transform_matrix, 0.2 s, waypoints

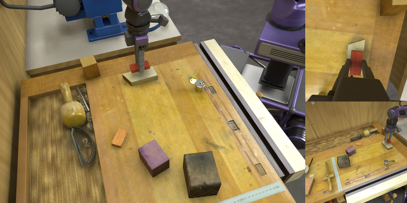R 408 516 63, 4 4 -100, 72 -69 0, 29. Camera 44 1041 649, 33 -54 -78, -88 -47 -5
matrix: 0.693 0.720 0.042 0.408 0.719 -0.694 0.042 0.516 0.059 0.002 -0.998 0.063; gripper: 0.029

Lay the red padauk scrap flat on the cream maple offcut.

matrix: 0.686 0.726 0.041 0.406 0.725 -0.687 0.042 0.516 0.059 0.001 -0.998 0.048; gripper: 0.017
